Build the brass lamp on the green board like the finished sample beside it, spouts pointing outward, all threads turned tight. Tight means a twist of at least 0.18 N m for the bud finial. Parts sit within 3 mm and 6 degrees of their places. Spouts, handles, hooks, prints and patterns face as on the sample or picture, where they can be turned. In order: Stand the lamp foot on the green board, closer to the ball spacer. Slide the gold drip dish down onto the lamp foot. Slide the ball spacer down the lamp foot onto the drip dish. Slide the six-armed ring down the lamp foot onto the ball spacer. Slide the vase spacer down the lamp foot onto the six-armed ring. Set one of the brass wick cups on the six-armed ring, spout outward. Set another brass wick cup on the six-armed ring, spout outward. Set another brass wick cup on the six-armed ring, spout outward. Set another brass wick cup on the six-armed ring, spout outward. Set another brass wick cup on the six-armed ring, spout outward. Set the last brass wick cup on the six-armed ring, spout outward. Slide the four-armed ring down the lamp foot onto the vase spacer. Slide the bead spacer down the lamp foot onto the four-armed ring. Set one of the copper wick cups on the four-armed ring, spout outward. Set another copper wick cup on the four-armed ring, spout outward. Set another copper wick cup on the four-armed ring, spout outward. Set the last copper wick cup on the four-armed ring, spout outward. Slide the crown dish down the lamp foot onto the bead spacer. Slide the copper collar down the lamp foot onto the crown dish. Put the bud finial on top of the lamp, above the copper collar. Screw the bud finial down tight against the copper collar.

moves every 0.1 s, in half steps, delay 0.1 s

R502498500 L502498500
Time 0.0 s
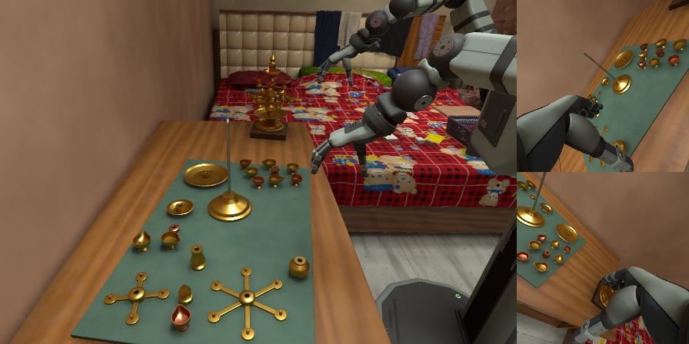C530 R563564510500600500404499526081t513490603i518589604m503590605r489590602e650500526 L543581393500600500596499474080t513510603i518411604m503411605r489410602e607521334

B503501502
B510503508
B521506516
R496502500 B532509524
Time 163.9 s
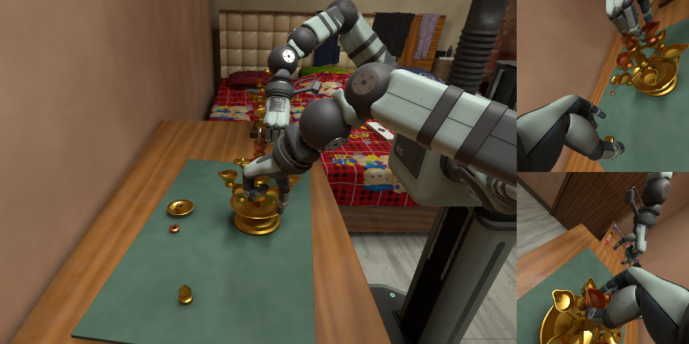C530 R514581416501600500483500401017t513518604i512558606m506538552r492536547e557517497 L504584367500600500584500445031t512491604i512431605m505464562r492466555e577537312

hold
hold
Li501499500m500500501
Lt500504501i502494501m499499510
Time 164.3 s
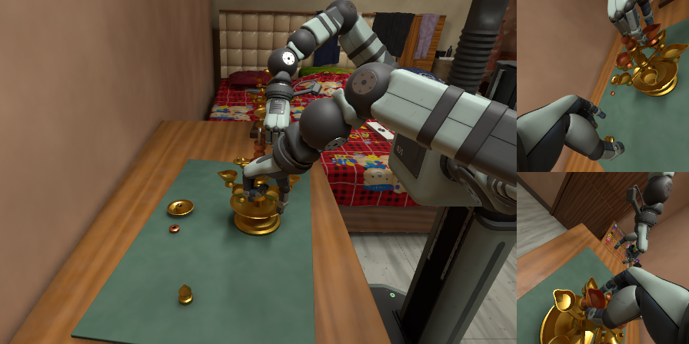C530 R514582416501600500483500401017t513518604i512558606m506538552r492536547e557517497 L504584367500600500584500445031t512491604i512431605m505464562r492466555e577537312

Lt500511501i504487501m499491527
Lt500517499i505485499m499467539
Lt500515498i505487498m501450533
Li504493498m501460518
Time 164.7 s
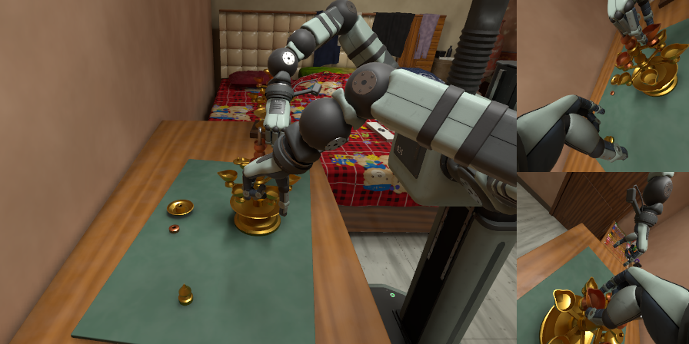C530 R514582416501600500483500401017t513518604i512558606m506538552r492536547e557517497 L504584367500600500584500445058t512503605i517417606m504448596r492466555e577537312

Lm501476503
Lm500489499
Li501497499m500493499
hold
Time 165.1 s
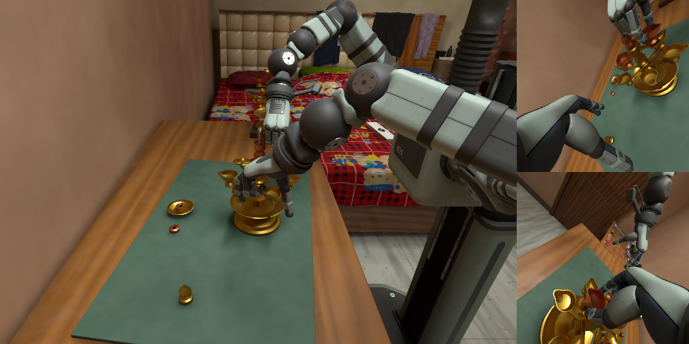C530 R514582416501600500483500401017t513518604i512558606m506538552r492536547e557517497 L504584367500600500584500445080t512510603i520413605m505413605r492466555e577537312

Rt499509499
hold
R502502502
R502506502
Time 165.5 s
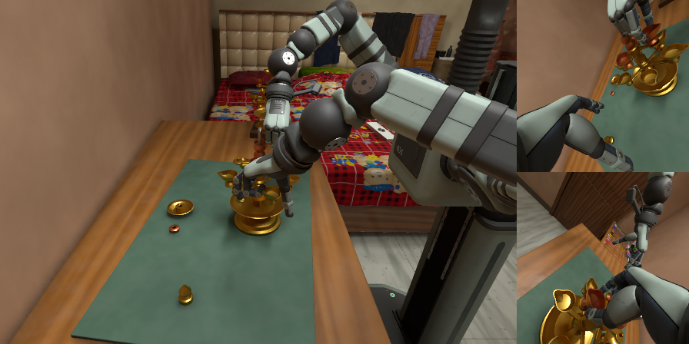C530 R514582416501600500483500401018t511518605i512558606m506538552r492536547e557517497 L504584367500600500584500445080t512510603i520411604m505410605r492466555e577537312

R502506502t500505499i501495499
Rt501500500i500501500
Rt500499500
Ri500501500
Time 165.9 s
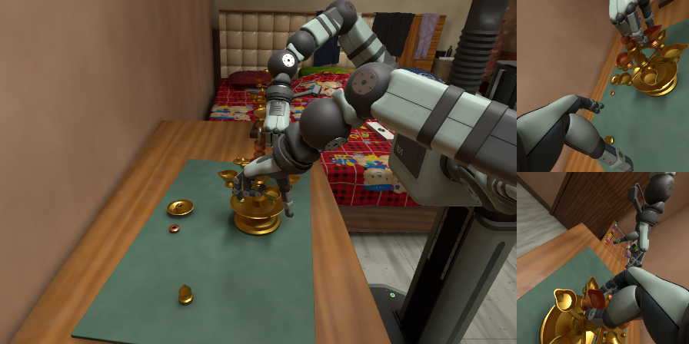C530 R514583416501600500483500401019t512517605i512559606m506538552r492536547e557517497 L504584367500600500584500445080t512510603i520411604m505410605r492466555e577537312

Rt500499500i500501500
Rt500499500i500501500
R501490504t500495500i500505500
R501474504t500493500i500508500m500499504r500499504
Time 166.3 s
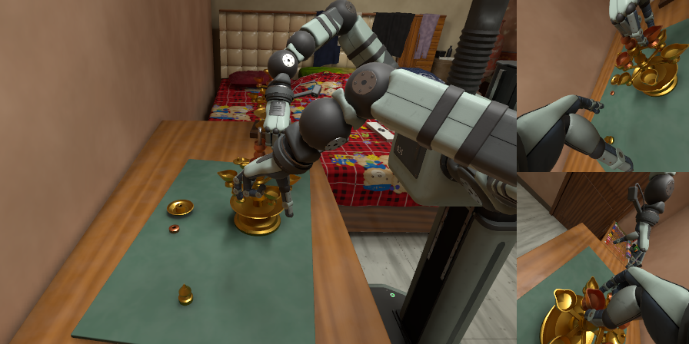C530 R514582416501600500483500401022t512515605i512561606m506538552r492536547e557517497 L504584367500600500584500445080t512510603i520411604m505410605r492466555e577537312

R504458507t501493500i501508500m500498506
R505448515t501496500m499500506r500499504
R506450540499504496500m499500505r500499505
R508462570498508490500m500500505
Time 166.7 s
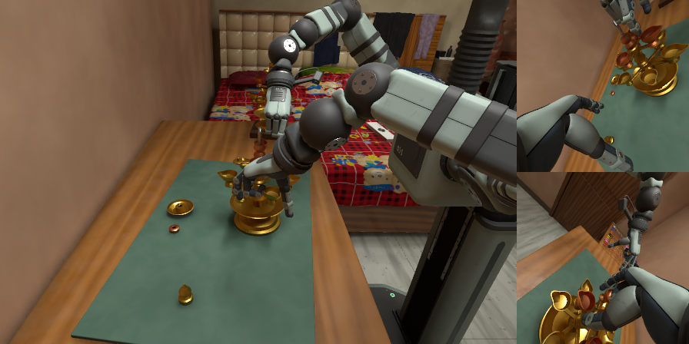C530 R514573420502600500482500402031t512509605i513569606m505537559r492535551e562515500 L504584367500600500584500445080t512510603i520411604m505410605r492466555e577537312

R502482593498510488500r500499504
R491502606498512488500e519522566
R476522607498516488500t500501500
R467538598498520488500
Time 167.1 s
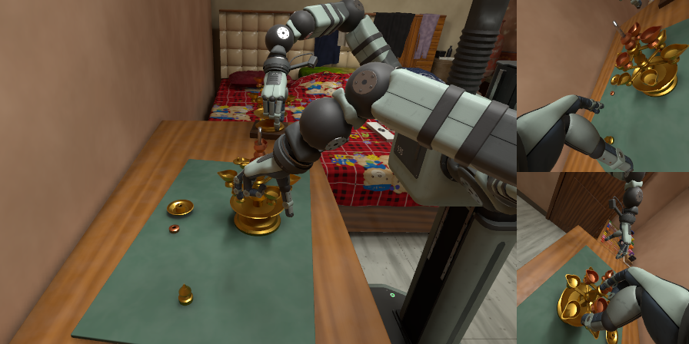C530 R512572440510599497473500404031t512509605i513569606m506537562r492534555e566518513 L504584367500600500584500445080t512510603i520411604m505410605r492466555e577537312

R461552589498522490500
R463562581496522491500
R469578571496526491500
R478590562496530493500
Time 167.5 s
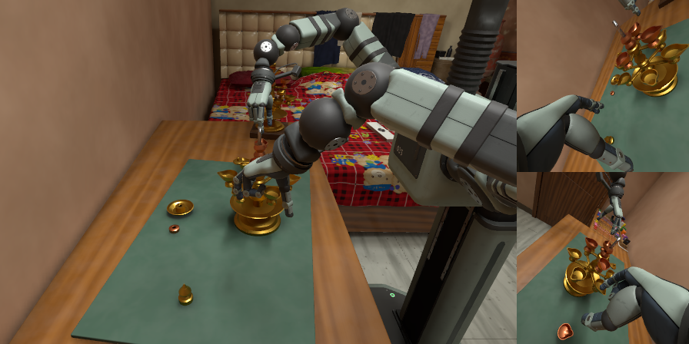C530 R504586458517598492457500410031t513510605i513569606m506537562r492534555e566526521 L504584367500600500584500445080t512510603i520411604m505410605r492466555e577537312

R485600548496532493500
R494602534496530493500
R500592520497524495500
R504572509497516496500
